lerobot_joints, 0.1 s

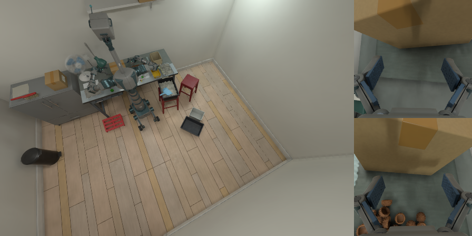R joints 36 48 -38 102 -89 55 -65, 525 -152 858, 29 76 -58, 94 -13 30, 94. L joints 46 43 -41 92 88 -65 99, 565 161 858, 23 -69 -68, -89 13 -43, 95. Torso joints 320. Base. Camera -1178 74 2327, 31 -25 -92, -54 -84 5
{"right_j1.pos": 35.9, "right_j2.pos": 48.2, "right_j3.pos": -38.0, "right_j4.pos": 102.4, "right_j5.pos": -89.0, "right_j6.pos": 54.7, "right_j7.pos": -65.2, "right_grip.pos": 98, "left_j1.pos": 45.6, "left_j2.pos": 42.8, "left_j3.pos": -40.9, "left_j4.pos": 92.1, "left_j5.pos": 87.9, "left_j6.pos": -65.3, "left_j7.pos": 99.2, "left_grip.pos": 99, "t1.pos": 320.1, "forward.pos": 0.0, "left.pos": 0.0, "turn_left.pos": 0.0}

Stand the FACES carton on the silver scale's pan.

{"right_j1.pos": 37.0, "right_j2.pos": 46.1, "right_j3.pos": -39.7, "right_j4.pos": 103.0, "right_j5.pos": -92.2, "right_j6.pos": 54.1, "right_j7.pos": -62.1, "right_grip.pos": 94, "left_j1.pos": 45.7, "left_j2.pos": 41.1, "left_j3.pos": -42.3, "left_j4.pos": 94.2, "left_j5.pos": 84.9, "left_j6.pos": -64.3, "left_j7.pos": 103.0, "left_grip.pos": 94, "t1.pos": 320.0, "forward.pos": 0.0, "left.pos": 0.0, "turn_left.pos": 0.0}
